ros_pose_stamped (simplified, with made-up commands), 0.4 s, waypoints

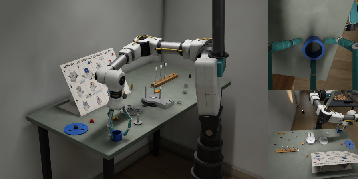R 450 85 29, 0 0 -100, -76 64 0, 66, tips 0 -39 200, 34 20 199, -34 20 199. Base. Camera -204 1749 1043, 29 -87 -40, -95 -32 1
pose: {position: {x: 0.4501, y: 0.0855, z: 0.0287}, orientation: {x: 0.422, y: -0.907, z: -0.002, w: 0.001}}
gripper: {position: 0.0657}
thumb: {thumb_x: 0.0000, thumb_y: -0.0393, thumb_z: 0.1996}
index: {index_x: 0.0340, index_y: 0.0196, index_z: 0.1993}
middle: {middle_x: -0.0340, middle_y: 0.0196, middle_z: 0.1993}
base: {forward: 0.0000, left: 0.0000, turn_left: 0.000}

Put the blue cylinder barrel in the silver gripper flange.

pose: {position: {x: 0.4501, y: 0.0859, z: 0.0272}, orientation: {x: 0.422, y: -0.906, z: -0.004, w: 0.000}}
gripper: {position: 0.0583}
thumb: {thumb_x: 0.0000, thumb_y: -0.0333, thumb_z: 0.1996}
index: {index_x: 0.0290, index_y: 0.0166, index_z: 0.1993}
middle: {middle_x: -0.0290, middle_y: 0.0166, middle_z: 0.1993}
base: {forward: 0.0000, left: 0.0004, turn_left: 0.000}
